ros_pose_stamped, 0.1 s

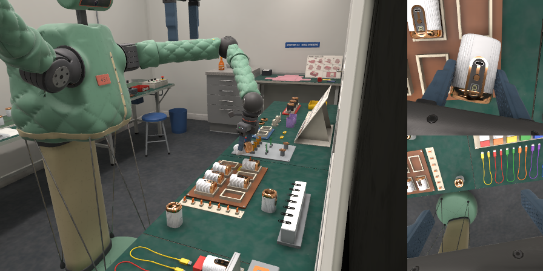R 675 -401 615, 0 0 -100, 0 -100 0, 110. L 690 183 125, -18 6 -98, 34 94 0, 48. Camera 958 -1064 624, -33 89 -33, 94 34 -3
right_pose: {position: {x: 0.6754, y: -0.4009, z: 0.6153}, orientation: {x: -1.000, y: 0.000, z: 0.001, w: 0.001}}
right_gripper: {position: 0.1100}
left_pose: {position: {x: 0.6905, y: 0.1829, z: 0.1255}, orientation: {x: -0.173, y: -0.981, z: -0.015, w: 0.092}}
left_gripper: {position: 0.0484}

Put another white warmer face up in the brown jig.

right_pose: {position: {x: 0.6755, y: -0.4008, z: 0.6153}, orientation: {x: -1.000, y: 0.000, z: 0.001, w: 0.001}}
left_pose: {position: {x: 0.6669, y: 0.1874, z: 0.1104}, orientation: {x: -0.129, y: -0.977, z: -0.021, w: 0.167}}
left_gripper: {position: 0.0350}
